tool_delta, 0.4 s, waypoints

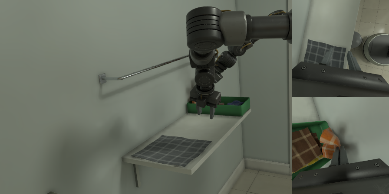R 273 369 1719, -68 64 35, -53 -76 36, 3. L 201 383 1198, 4 88 48, 80 26 -54, 44. Base. Camera 1339, -3 23 97, 99 12 0

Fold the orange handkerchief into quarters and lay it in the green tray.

R496496511496504499503 B500500500
